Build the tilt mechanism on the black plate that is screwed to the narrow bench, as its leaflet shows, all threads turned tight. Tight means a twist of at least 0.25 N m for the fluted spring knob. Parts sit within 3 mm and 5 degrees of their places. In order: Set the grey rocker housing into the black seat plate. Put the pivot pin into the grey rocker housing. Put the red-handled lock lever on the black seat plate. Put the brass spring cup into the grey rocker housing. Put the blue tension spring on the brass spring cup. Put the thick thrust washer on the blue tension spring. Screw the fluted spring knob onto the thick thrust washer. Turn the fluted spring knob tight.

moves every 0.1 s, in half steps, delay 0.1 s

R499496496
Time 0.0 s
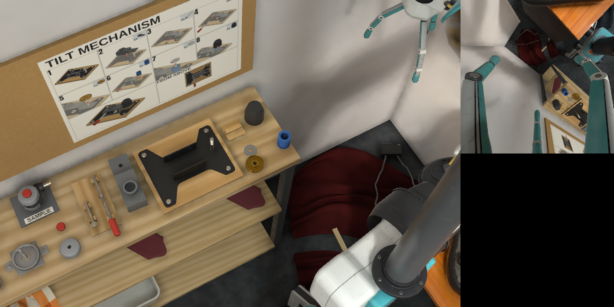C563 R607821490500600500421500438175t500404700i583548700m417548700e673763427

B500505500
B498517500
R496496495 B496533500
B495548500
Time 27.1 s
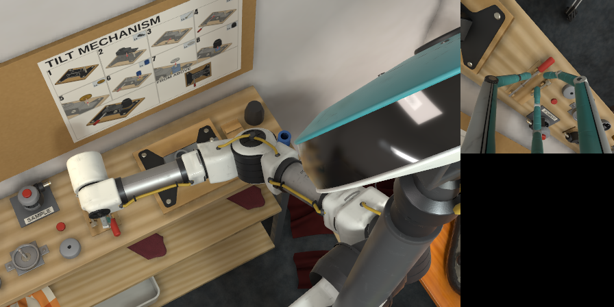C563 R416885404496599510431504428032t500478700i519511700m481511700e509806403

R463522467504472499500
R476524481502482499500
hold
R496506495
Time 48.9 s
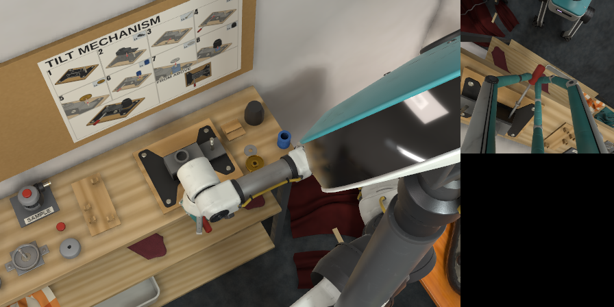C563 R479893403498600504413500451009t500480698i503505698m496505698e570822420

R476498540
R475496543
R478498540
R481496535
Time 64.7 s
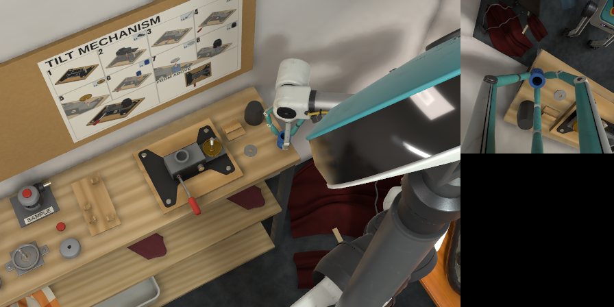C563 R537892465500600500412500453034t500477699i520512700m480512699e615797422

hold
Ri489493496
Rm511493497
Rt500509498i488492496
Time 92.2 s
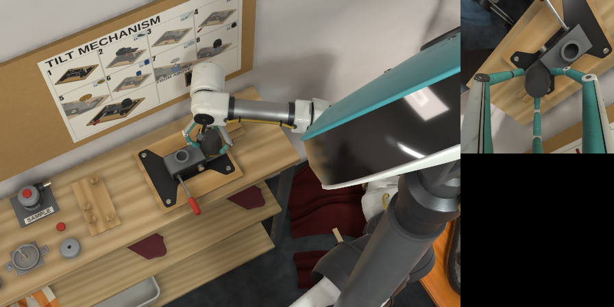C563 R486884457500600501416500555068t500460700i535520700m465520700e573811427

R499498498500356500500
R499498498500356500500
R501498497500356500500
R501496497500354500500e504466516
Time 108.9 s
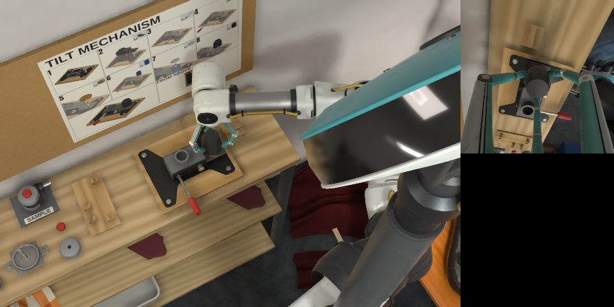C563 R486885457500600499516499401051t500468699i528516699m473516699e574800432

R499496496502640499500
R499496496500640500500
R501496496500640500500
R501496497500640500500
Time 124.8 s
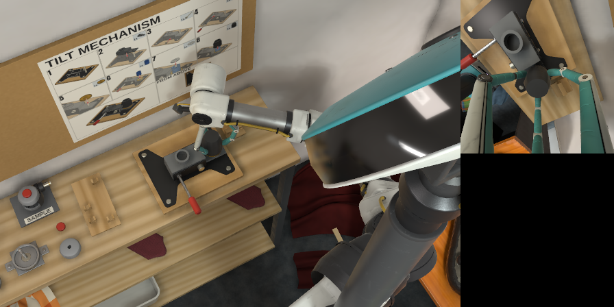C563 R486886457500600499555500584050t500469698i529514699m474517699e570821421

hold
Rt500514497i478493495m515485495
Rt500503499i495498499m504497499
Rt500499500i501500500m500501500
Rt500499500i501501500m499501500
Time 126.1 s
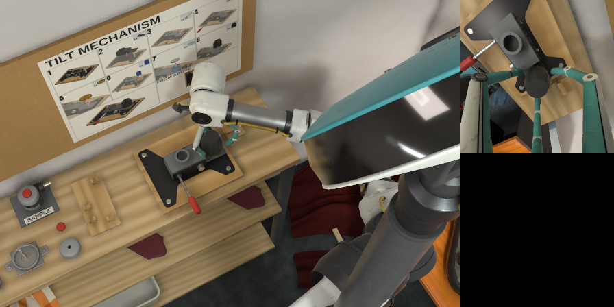C563 R486885457500600499556500583071t500458699i536520699m464521699e570821421

R501458496
R501430491
R508410480e512468521
R518398462e535446532
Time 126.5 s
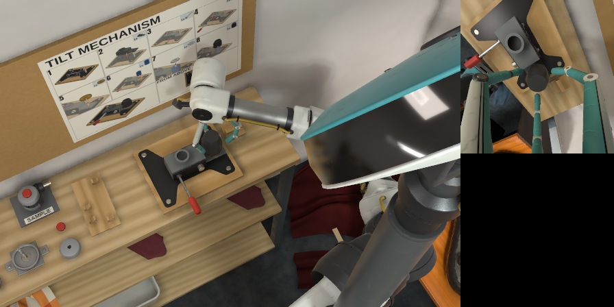C563 R486877457500600500556500583072t500458700i537521699m463521699e571818423

R528398443e553426540
R537408431e564416541
R536424430e559420534
R531442440e547432525
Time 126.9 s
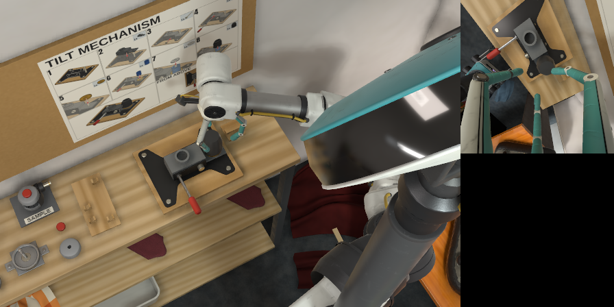C563 R490863449500600501555500583072t500458700i537521699m463521699e577810427

R524458455e533454516
R513474472
hold
hold
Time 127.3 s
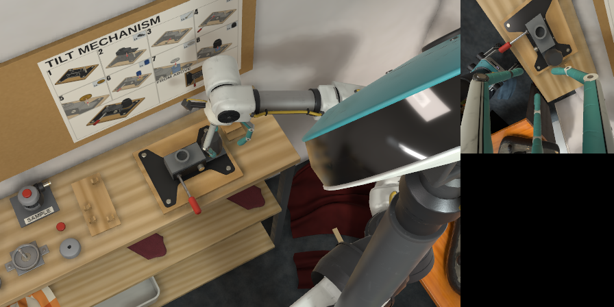C563 R494857442500600500555500583072t500458700i537521699m463521699e583801431

hold
hold
hold
hold
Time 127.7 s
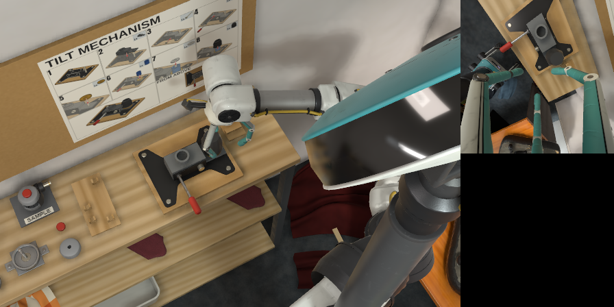C563 R494856442500600499556500583072t500458700i537521699m463521699e584801431

hold
hold
hold
hold
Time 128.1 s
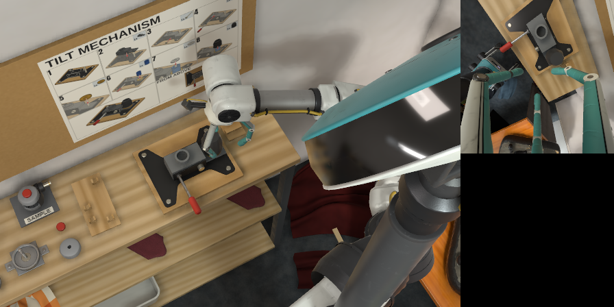C563 R494856442500600499556500583072t500458700i537521699m463521699e583801431

done
